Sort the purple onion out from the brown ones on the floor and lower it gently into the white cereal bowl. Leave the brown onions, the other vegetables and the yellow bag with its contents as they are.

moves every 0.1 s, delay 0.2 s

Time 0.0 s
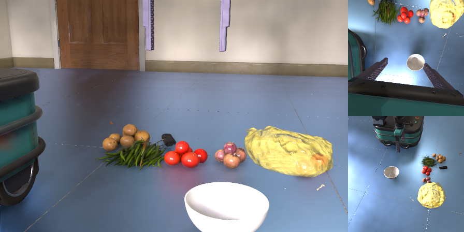C513 R507511423500600500598500479128e482439423

hold
R502501503
R504502508500501500500
R508504516500502500500
R512506524500503500497
R518510533500505500500
R522514540500506500485
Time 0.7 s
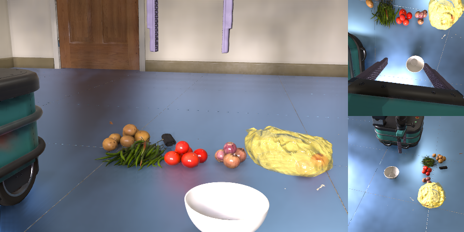C513 R509512427500600500597500477128e484440426

R524518544500507500500
R524521545500507500485
R523524545501507500500
R523526544501507499485
R522529542501507499500
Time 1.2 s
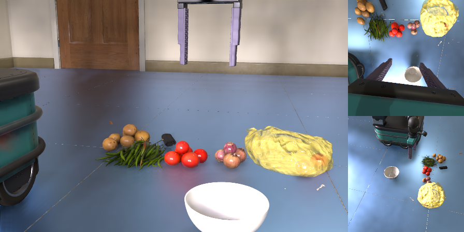C513 R521521449499600499594500466098e495447444

R521532541500507500484
R521535539500507500500
R520537536501507499489
R517540532501507499500
R515542530501507500497
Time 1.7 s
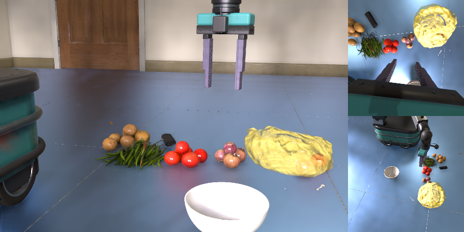C513 R532538471499600499589500454057e508461463

R513542525500506500500
R510539518500505499500
R506534512501504499500
R504528508501503500500
R503520505
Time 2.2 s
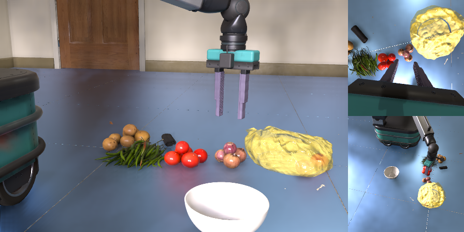C513 R539560484500600499583500444053e516481476

R502514503
R500508501
hold
R500500500
hold
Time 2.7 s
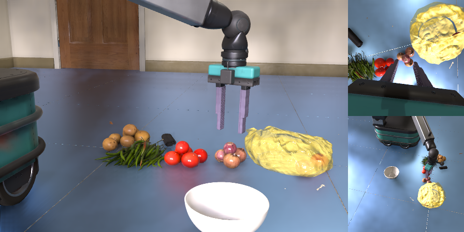C513 R540568486500600500582500442053e518490478

hold
R500502500
R500506500500499499500
R500512501500498499500
R500518501500497500500
R501521501500497500500
R501520501500498500500
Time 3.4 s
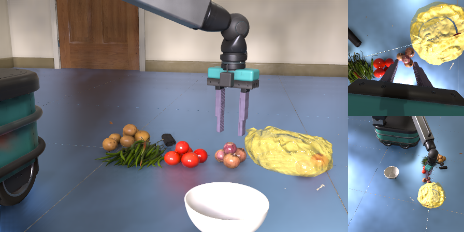C513 R540571486501600500583500444053e518492478

R500516501
R500513500500499500500
R500509500
R500506500
R500503500
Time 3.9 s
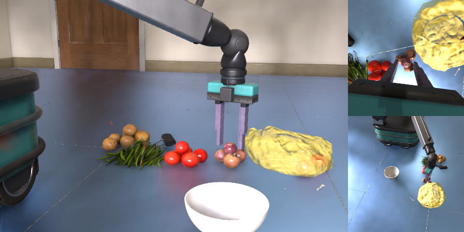C513 R540580486500600500585500447053e518501479

hold
R500500500500500500479
hold
hold
hold
hold
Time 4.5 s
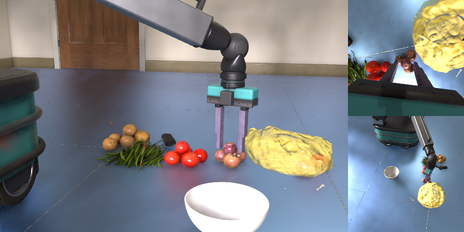C513 R540582486500600500585500447053e518502478

hold
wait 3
R500496500
R500491500
R500485498
R499479495
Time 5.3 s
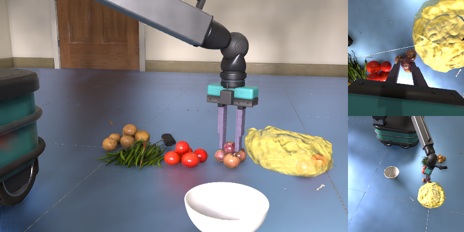C513 R540581486500600500585500447036e518502478

R498473489
R497469483
R495467473
R493467465
R493471458
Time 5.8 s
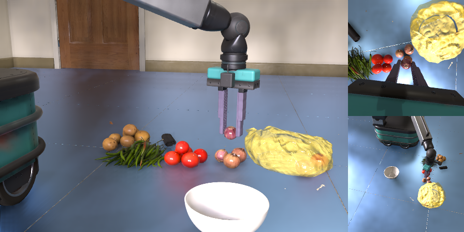C513 R539568481501600500585500447036e517491474

R492476453
R491483449
R491486448499500500500
R491490447
R491493447
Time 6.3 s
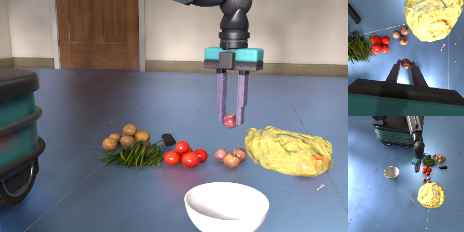C513 R535555457501600501585500447036e512478454

R490497447
R490499447
R491503447
R491506447
R491511448
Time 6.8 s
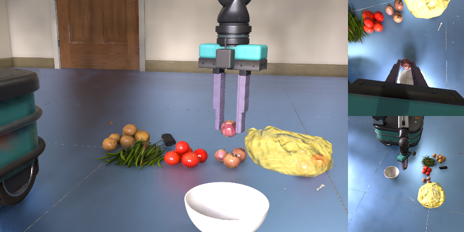C513 R530553428501600500585500447036e506475430

R492514451
R493518459
R494520467
R496520477
R497519485
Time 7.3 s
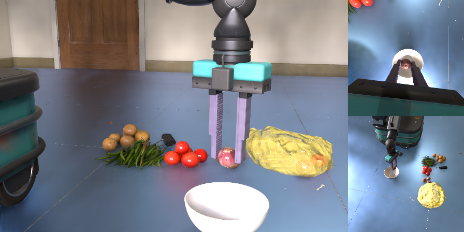C513 R526560404500600500585500447036e502481407

R499515492
R500510497
R500505500
hold
hold
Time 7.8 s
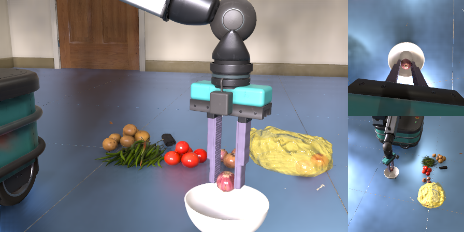C513 R525568398500600500585500447036e502488401

R500504500
R500509499
R500516499
R500522499500500501500
R500525499
R500524499
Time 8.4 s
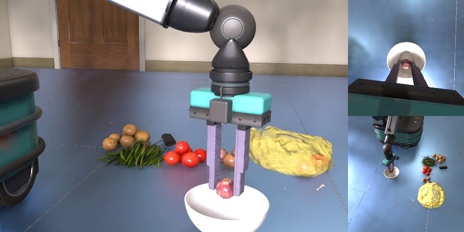C513 R525572398500600500585500447036e502492401

R500520499
R500516500
R500511500
R500507500
hold
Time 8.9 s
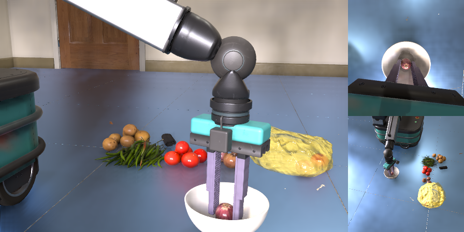C513 R525583397499600500585500447036e503502401

hold
hold
R500501500
R500503500
R500504500500500499500
R500504500
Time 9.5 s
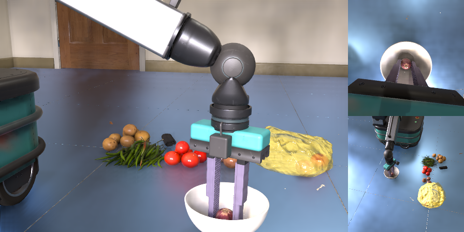C513 R525585397499600500585500447036e503504401

R500504500
R500500500
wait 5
R500500500500500500512
hold
hold
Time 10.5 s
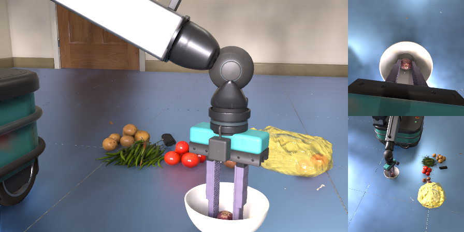C513 R525587397500600500585500447036e503505401

hold
R500499500
R500495500
R500488500
R500477500
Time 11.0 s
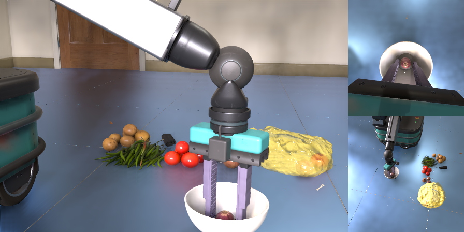C513 R525586397500600500585500447048e503505401

R500467500500500500510
R500457500
R500452500500500500520
R500453500
R500459500500500501508
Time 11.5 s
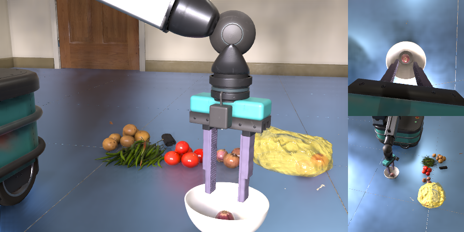C513 R525570397500600500585500447063e502493401

R500469500
R500480501
R500490501
hold
hold
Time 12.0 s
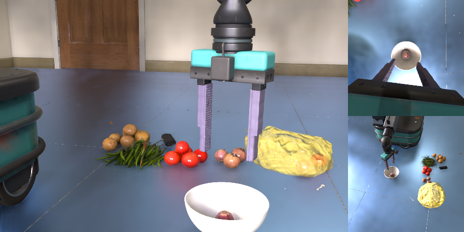C513 R525553397500600500585500447076e501476401

hold
hold
hold
hold
hold
